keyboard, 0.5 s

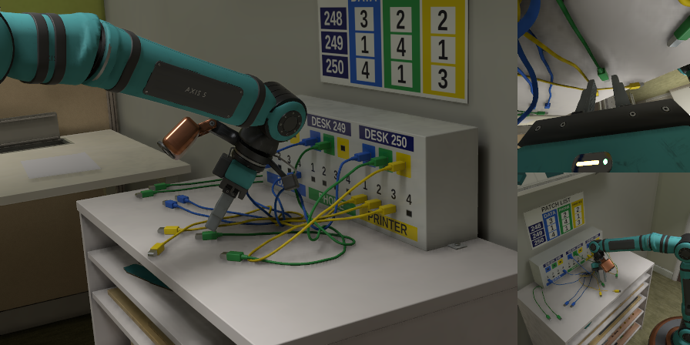R -102 401 1319, -53 84 4, -8 0 -100, 28. Camera 436, -1 24 97, 100 6 0

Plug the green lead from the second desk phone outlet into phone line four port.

> a2 f8 w1 x11
